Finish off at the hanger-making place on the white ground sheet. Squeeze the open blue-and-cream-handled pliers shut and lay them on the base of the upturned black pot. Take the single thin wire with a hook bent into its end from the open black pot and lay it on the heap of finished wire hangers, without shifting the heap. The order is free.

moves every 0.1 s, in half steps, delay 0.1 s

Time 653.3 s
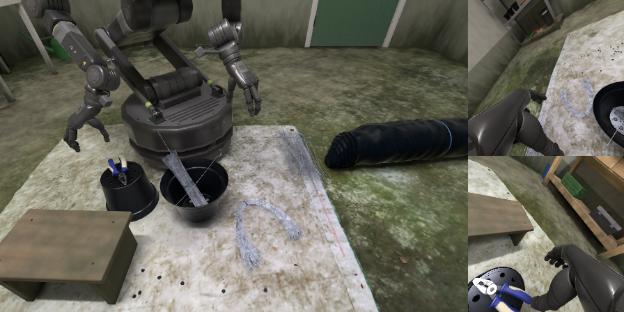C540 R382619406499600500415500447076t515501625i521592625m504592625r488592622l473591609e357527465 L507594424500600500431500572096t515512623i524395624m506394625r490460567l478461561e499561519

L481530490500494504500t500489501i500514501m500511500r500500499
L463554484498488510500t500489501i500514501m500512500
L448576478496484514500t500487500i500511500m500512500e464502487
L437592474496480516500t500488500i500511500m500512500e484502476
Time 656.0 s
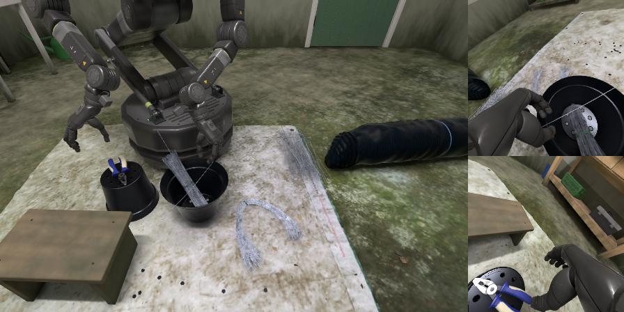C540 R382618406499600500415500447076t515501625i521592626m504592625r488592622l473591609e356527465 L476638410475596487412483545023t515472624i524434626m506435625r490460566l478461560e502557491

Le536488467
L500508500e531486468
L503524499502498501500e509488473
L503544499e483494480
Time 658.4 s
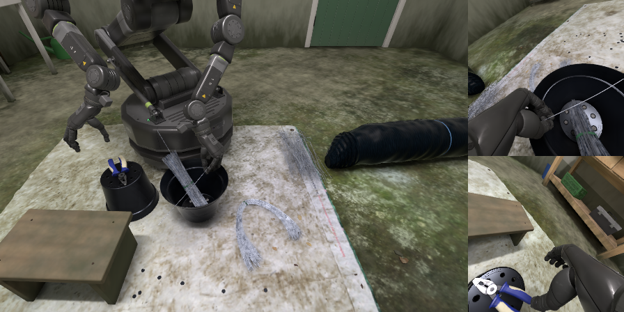C540 R382618406499600500415500447076t515501625i521592626m504592625r488592622l473591609e356527465 L476653410475596487411483543000t515460625i525451625m507451626r490460566l478461560e496552479

Lt500493499
Lt500494498i499501500m499504498
Lt501486494i497505498m498508495r500500498l501500498
Lt502478490i496510496m498512493r500500497l501500497
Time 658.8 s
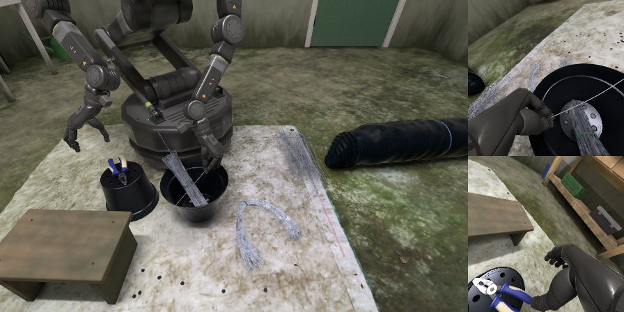C540 R382618406499600500415500447076t515501625i521592625m504592625r488592622l473591609e356527465 L476653410475596487411483543000t515458625i524451625m506451626r490460566l479461559e496552479

L500498500500498500500t502475489i496512495m498513492r500500497
L501484498497490503500r500500497l501500497
L504468500493480506500r500500497
L508454501490472509500r500500497l501500498
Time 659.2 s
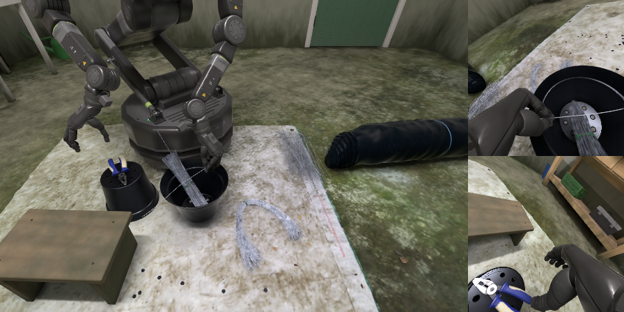C540 R382619406499600500415500447076t515501625i521592625m504592625r488592622l473591609e356527465 L476651410475595484410482540000t516456624i524452625m507453626r490460562l479461556e497552479

L508448506489468511500r500500497l500500498
L511446509487464510500l500500498
L515448515487464510500r500499497l500500498e538512538
L518448519487464510500l500499498
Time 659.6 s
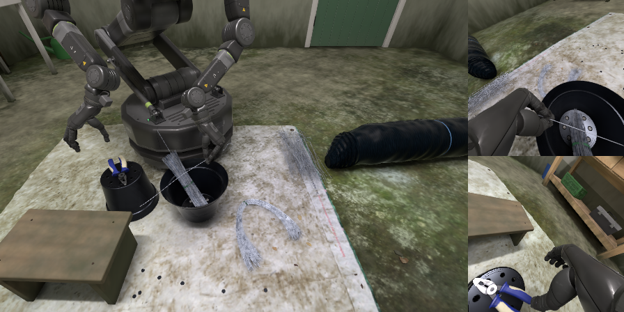C540 R382618406499600500415500447076t515501625i521592626m504592625r488592622l473591609e356527465 L478640411474592471404479521000t516456624i524452625m507453626r491460559l479461554e505555486

L519452521489466511500
L516462518490472509500r499499499
L514474513493480506500l500499499
L508488506497490503500r499499499
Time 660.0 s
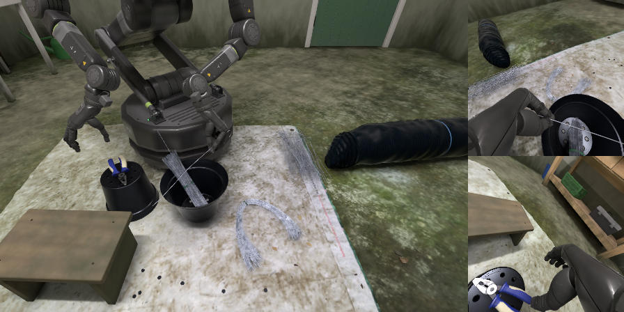C540 R382618406499600500415500447076t515501625i521592626m504592625r488592622l473591609e356527465 L482630414476588458403474502000t516456624i524452625m507453626r490459557l479460552e512557495

Lr500499499l500499499
Lr500498499
L498504499500500500500
hold
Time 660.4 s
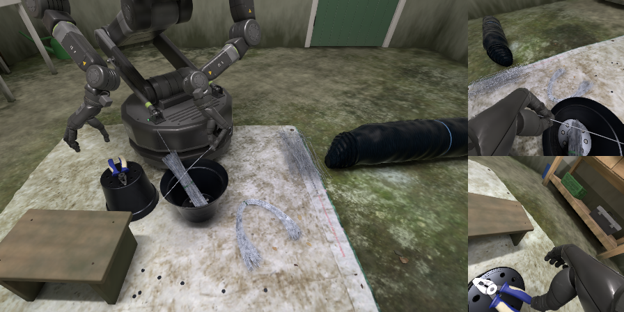C540 R382619406499600500415500447076t515501625i521592626m504592625r488592622l473591609e356527465 L483629415476587457404473500000t516456624i524452625m507453626r490458556l478459551e512558496

hold
hold
hold
hold
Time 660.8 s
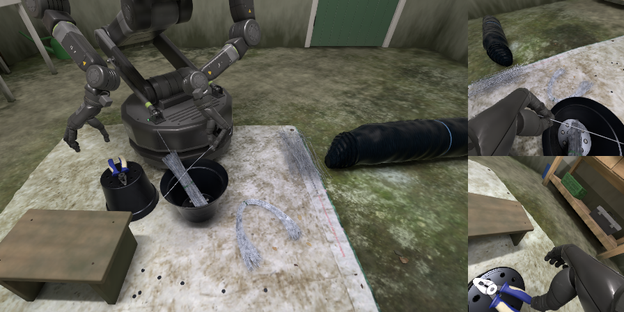C540 R382618406499600500415500447076t515501625i521592626m504592625r488592622l473591609e356527465 L482629415476587457404473500000t516456624i524452625m507453626r490457556l478459551e512558496

hold
hold
hold
hold
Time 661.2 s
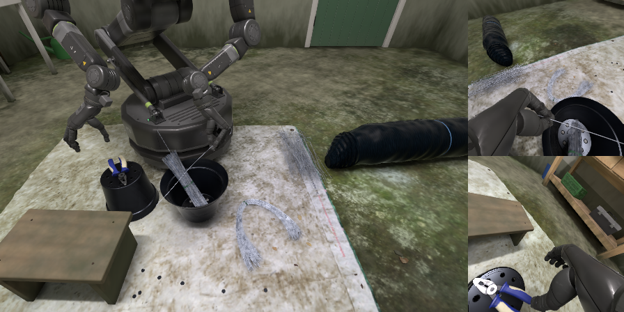C540 R382618406499600500415500447076t515501625i521592625m504592625r488592622l473591609e356527465 L482629415476587457404473500000t516456624i524452625m507453626r490457556l478459551e512558496

hold
hold
hold
hold
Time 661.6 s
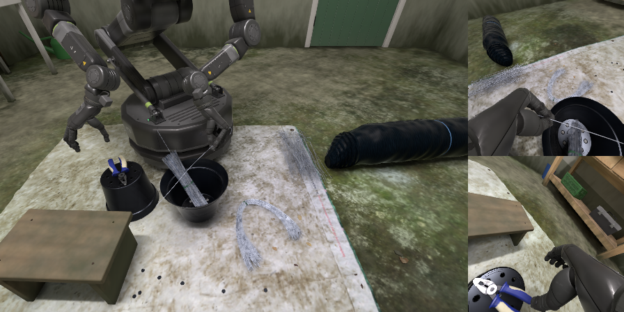C540 R382618406499600500415500447076t515501625i521592625m504592625r488592622l473591609e356527465 L482629415476587457404473500000t516456624i524452625m507453626r490457556l478459551e512558496

hold
hold
hold
hold
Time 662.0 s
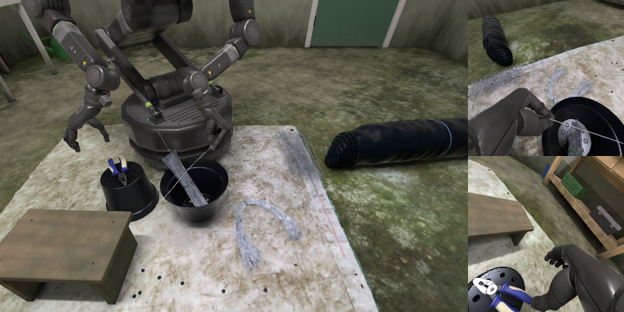C540 R382618406499600500415500447076t515501625i521592625m504592625r488592622l473591609e356527465 L482629415476587457404473500000t516456624i524452625m507453626r490457556l478459551e512558496

hold
hold
hold
hold
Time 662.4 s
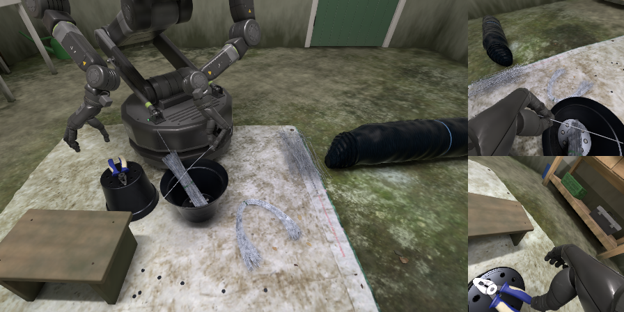C540 R382618406499600500415500447076t515501625i521592626m504592625r488592622l473591609e356527465 L482629415476587457404473500000t516456624i524452625m507453626r490457556l478459551e512558496

hold
hold
hold
hold
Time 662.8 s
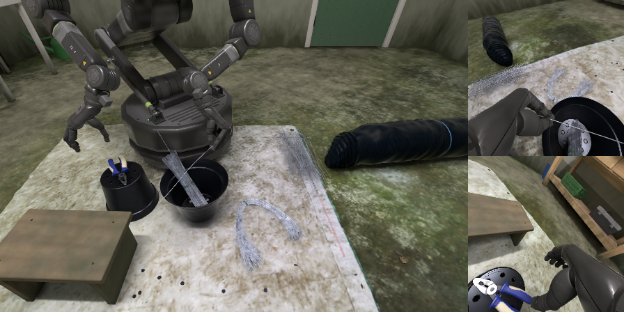C540 R382618406499600500415500447076t515501625i521592625m504592625r488592622l473591609e356527465 L482629415476587457404473500000t516456624i524452625m507453626r490457556l478459551e512558496

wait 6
L515502515500496500500
L534500532500490500500e528504531
L560498553499484497500e544504551
L574496566500480496500e552500563
L587498578500478496500e554496573
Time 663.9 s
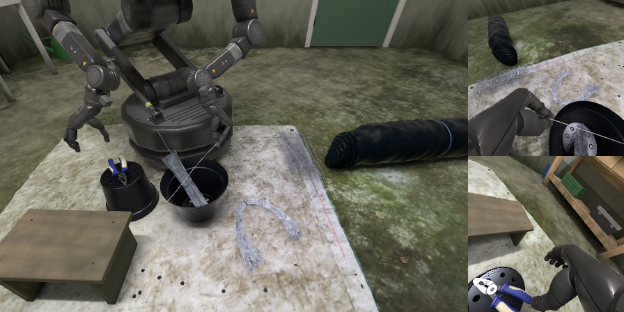C540 R382619406499600500415500447076t515501625i521592626m504592625r488592622l473591609e356527465 L488629420479587456404474495000t516456624i524452625m507453626r490457556l478459551e516558501

L588498579499478497500e542496585
L588502579499478497500e529496590
L587508578500478496500e515496593
L590514579500476496500e511492587
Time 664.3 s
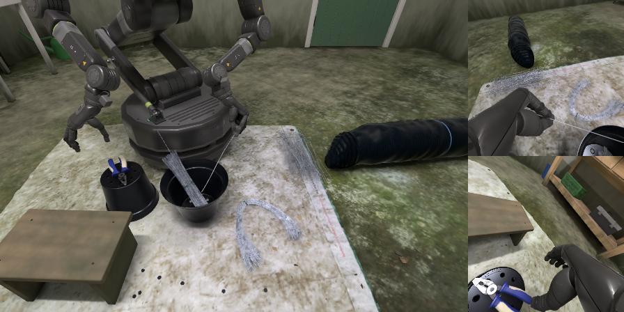C540 R382619406499600500415500447076t515501625i521592626m504592625r488592622l473591609e356527465 L507628437488587452405476479000t516456624i524452625m507453626r490457556l478459551e525557521

L588520579500476496500e502490583
L588526579498476495500e496488576
L586530575498476495500e482490573
L586538575500476496500e472494566
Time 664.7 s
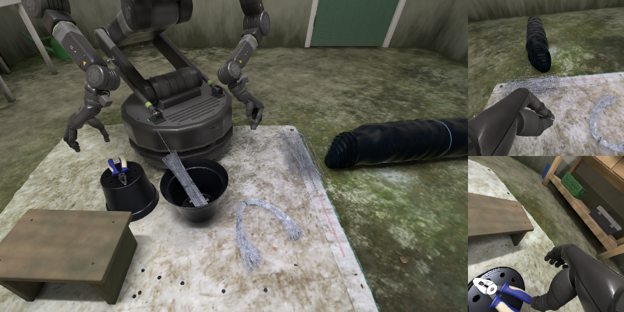C540 R382618406499600500415500447076t515501625i521592626m504592625r488592622l473591609e356527465 L522631450497587451408478466000t516456624i524452625m507453626r490457556l478459551e525556533

L583542576500476496500e468496556
L583546576500476496500e461496546
L582548574500478496500e455498535
L580550573500476496500e447504523
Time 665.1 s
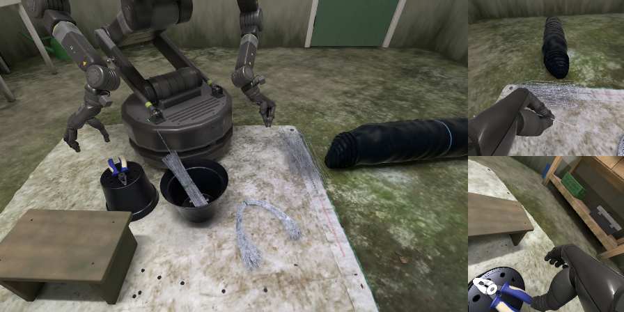C540 R382618406499600500415500447076t515501625i521592626m504592625r488592622l473591609e356527465 L541639467508587451415480451000t516456624i524452625m507453626r490457556l478459551e517554545

L580550573500476496500e459506511
L581550571500476496500e463508500
L583550572500478496500e468508489
L578552572500478496500e473512478
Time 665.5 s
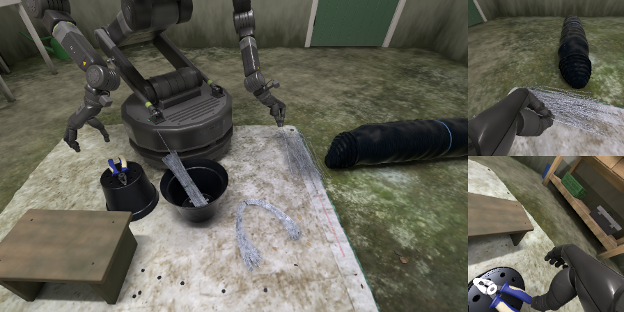C540 R382618406499600500415500447076t515501625i521592626m504592625r488592622l473591609e356527465 L557648481518586452423482439000t516456624i524452625m507453626r490457556l478459551e510556546

L576550567500478496500e478514465
L560558553500484496500e491518450
L543566538501490498500e501518435
L524564521e509514432
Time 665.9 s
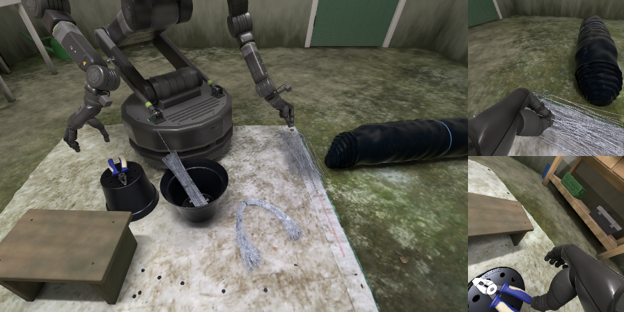C540 R382619406499600500415500447076t515501625i521592626m504592625r488592622l473591609e356527464 L570657492525585454430483430000t516456624i524452625m507453626r490457556l478459551e508558540

L515552511501498498500e515510435
L509540504e512508440
L502534501e506506444
L496522498e501504461
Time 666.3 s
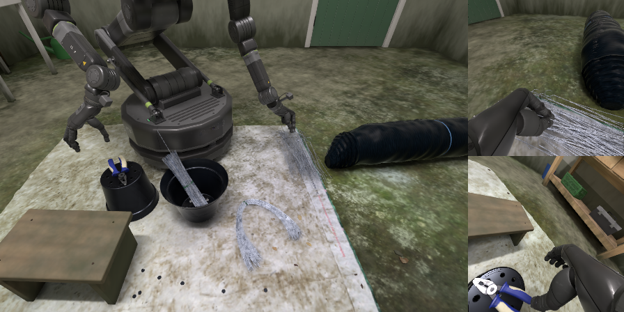C540 R382618406499600500415500447076t515501625i521592626m504592625r488592622l473591609e356527464 L574668496527585455431484429000t516456624i524452625m507453626r490457556l478459551e510560525

Le499502482
hold
L500504500
hold
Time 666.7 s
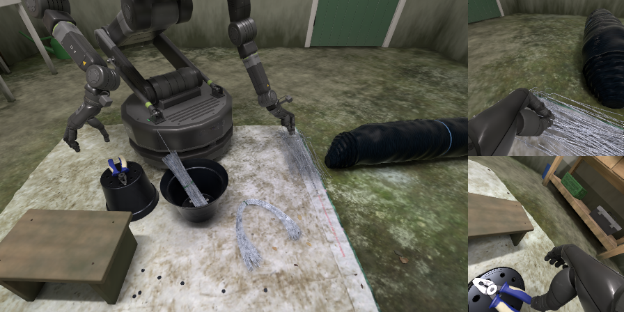C540 R382618406499600500415500447076t515501625i521592626m504592625r488592622l473591609e356527465 L573670496527585455431484429000t516456624i524452625m507453626r490457556l478459551e510561523

hold
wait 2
L500500500
hold
hold
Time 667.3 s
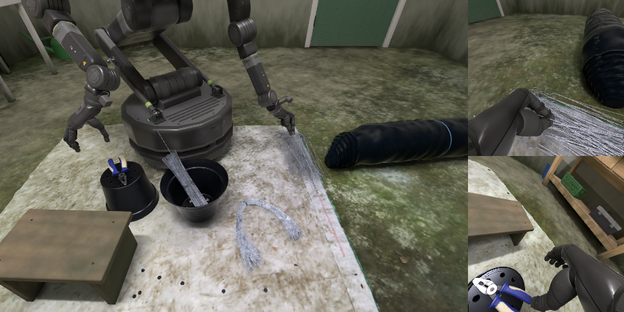C540 R382618406499600500415500447076t515501625i521592626m504592625r488592622l473591609e356527465 L573670495527585455431484429000t516456624i524452625m507453626r490457556l478459551e510561522

hold
Lt502478490i496510496m497511494
Lt501489495i499500500m499503497r500501502l500501501
Lt500509499i501487501m500486500r500501504l501502505
Lt499522500i502475501m499476500r500503507
Lt499522501i500479500m500479501r500502508l500501504
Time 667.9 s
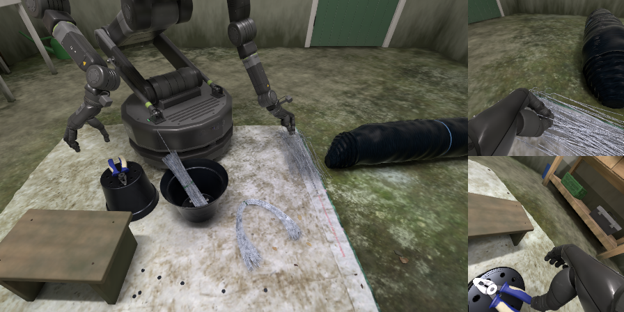C540 R382618406499600500415500447076t515501625i521592625m504592625r488592622l473591609e356527465 L573670496527585455431484429000t516457624i524448626m508450625r490458558l478460552e510561522

Lt499519501i499485499m499483500r500501505l500500502
Li499494499r500499503l500500502
Lr500500501
Lr500500501l500500502
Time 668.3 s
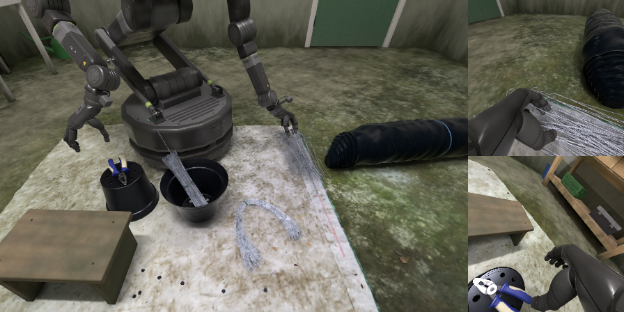C540 R382618406499600500415500447076t515501625i521592625m504592625r488592622l473591609e356527465 L573670496527585455431484429039t515480625i524426626m507426625r490460565l478461557e510561522

hold
L500498500t500502500i500499500m500499500l501500502
L500482500t500507500i500493500m500493500
L499462502t500509500i500491500m500491500e459500550
